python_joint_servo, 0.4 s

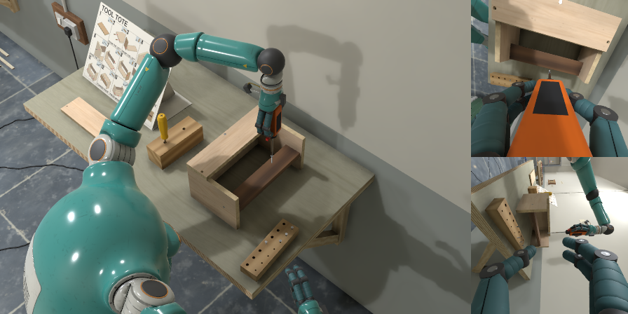R joints 84 88 -90 98 18 68 53, 450 -195 155, -3 100 2, -1 -2 100, 41, tips 0 -30 145, 12 28 147, -12 28 147. L joints 151 65 -111 82 -53 92 83, 526 204 310, 1 -2 -100, 74 67 0, 35, tips 0 26 145, 12 -26 146, -12 -26 146. Torso joints 417. Base. Camera 105 -963 1605, 17 63 -76, 96 -29 -3
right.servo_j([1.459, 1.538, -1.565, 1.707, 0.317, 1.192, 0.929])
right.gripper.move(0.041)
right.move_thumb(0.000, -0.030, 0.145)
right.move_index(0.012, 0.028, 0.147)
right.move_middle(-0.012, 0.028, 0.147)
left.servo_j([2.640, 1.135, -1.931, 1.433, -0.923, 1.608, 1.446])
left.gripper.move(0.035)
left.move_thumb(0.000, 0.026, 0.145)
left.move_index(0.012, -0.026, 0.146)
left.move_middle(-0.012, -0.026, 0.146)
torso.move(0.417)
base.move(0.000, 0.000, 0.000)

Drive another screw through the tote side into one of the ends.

right.move_thumb(0.000, -0.030, 0.146)
left.servo_j([2.649, 1.166, -2.008, 1.101, -0.960, 1.769, 1.286])
left.gripper.move(0.020)
left.move_thumb(0.000, -0.010, 0.127)
left.move_index(0.012, 0.003, 0.136)
left.move_middle(-0.012, 0.004, 0.135)
